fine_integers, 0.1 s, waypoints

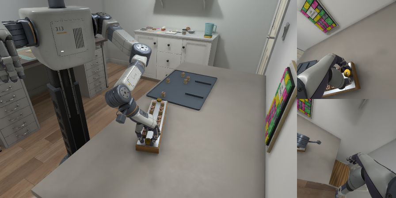R 469 -329 1261, 0 0 -100, 100 0 0, 96, tips 15 -12 123, 21 106 124, 4 106 125, -13 107 122, -28 104 102. L 639 -5 913, 0 -1 -100, -71 -70 0, 25, tips 15 -28 125, 23 -67 125, 6 -69 126, -9 -40 66, -21 -39 59. Base. Camera 1028 -414 1434, -59 63 -50, 73 69 1
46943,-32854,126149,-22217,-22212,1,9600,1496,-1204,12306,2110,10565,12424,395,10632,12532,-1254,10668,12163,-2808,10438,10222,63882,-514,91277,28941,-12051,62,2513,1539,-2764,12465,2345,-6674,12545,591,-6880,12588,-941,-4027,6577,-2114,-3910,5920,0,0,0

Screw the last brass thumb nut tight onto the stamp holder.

46880,-32723,126139,-22214,-22213,0,9600,1492,-1200,12307,2112,10562,12425,393,10631,12533,-1256,10666,12164,-2809,10436,10223,63832,-450,91232,28912,-12297,5,1769,1538,-3290,12463,2344,-6194,12543,581,-6753,12554,-944,-4035,6534,-2106,-3925,5910,10,-25,2
